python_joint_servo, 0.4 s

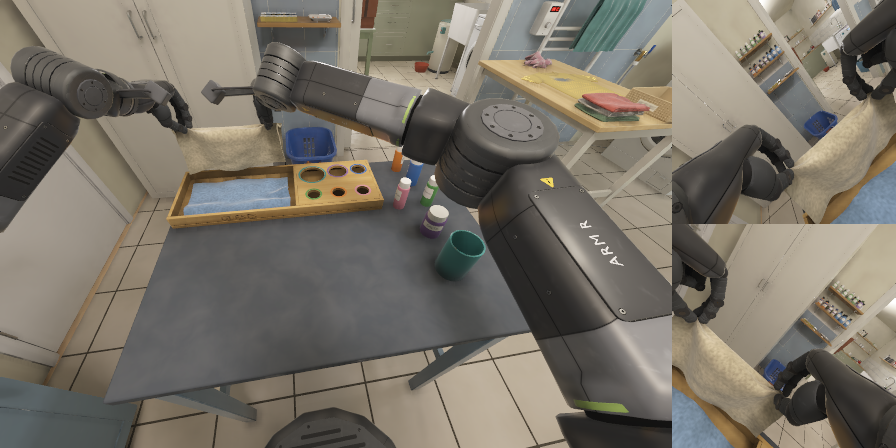R joints 111 5 -93 58 -126 52 -124, 749 54 174, 37 8 -93, 90 20 38, 2, tips 16 40 123, 24 58 125, 6 56 125, -10 43 56, -22 42 51. L joints 90 38 -55 74 54 -58 20, 746 238 174, 37 -8 -93, -91 18 -38, 0, tips 16 -41 122, 23 -55 125, 6 -55 124, -10 -43 56, -22 -42 51. Torso joints 169. Base. Head -9 37. Camera 173 -12 446, 66 -12 -74, -15 -99 3
right.servo_j([1.933, 0.079, -1.622, 1.008, -2.199, 0.906, -2.163])
right.gripper.move(0.002)
right.move_thumb(0.016, 0.040, 0.123)
right.move_index(0.024, 0.058, 0.125)
right.move_middle(0.006, 0.056, 0.125)
right.move_ring(-0.010, 0.043, 0.056)
right.move_little(-0.022, 0.042, 0.051)
left.servo_j([1.565, 0.655, -0.955, 1.296, 0.939, -1.012, 0.354])
left.gripper.move(0.000)
left.move_thumb(0.016, -0.041, 0.122)
left.move_index(0.023, -0.055, 0.125)
left.move_middle(0.006, -0.055, 0.124)
left.move_ring(-0.010, -0.043, 0.056)
left.move_little(-0.022, -0.042, 0.051)
torso.move(0.169)
base.move(0.000, 0.000, 0.000)
head.move(-0.156, 0.654)

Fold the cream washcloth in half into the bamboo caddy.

right.servo_j([1.905, 0.101, -1.639, 1.078, -2.208, 0.935, -2.120])
right.gripper.move(0.000)
right.move_thumb(0.017, 0.053, 0.118)
right.move_index(0.022, 0.050, 0.122)
right.move_middle(0.006, 0.050, 0.121)
right.move_little(-0.021, 0.041, 0.052)
left.servo_j([1.512, 0.686, -0.965, 1.368, 0.917, -1.029, 0.391])
left.move_thumb(0.016, -0.052, 0.118)
left.move_index(0.022, -0.047, 0.122)
left.move_middle(0.005, -0.050, 0.122)
left.move_little(-0.021, -0.041, 0.051)
